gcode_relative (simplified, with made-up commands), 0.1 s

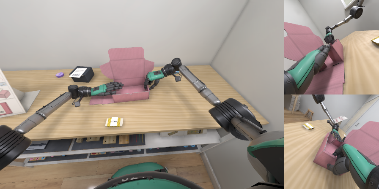R 554 -122 53, 1 30 -96, 5 95 30, 4, tips 15 33 124, 15 63 126, 7 43 69, -10 40 63, -21 39 57. L 548 111 4, 2 -62 -79, -16 77 -61, 28, tips 49 -105 75, 26 -143 97, 4 -153 102, -18 -145 97, -41 -122 86. Base. Head -8 43. Camera 114 -12 488, 66 -11 -74, -14 -99 1

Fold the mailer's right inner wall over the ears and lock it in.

T1 G91 G1 X0.0 Y0.0 Z0.0 A0.0 B0.0 C0.0 S6.5
T1 M100 (middle) -0.8 0.8 1.7
T1 M100 (little) -1.1 0.0 -0.3
T2 G91 G1 X0.0 Y0.0 Z0.0 A0.0 B0.0 C0.0 S31.4
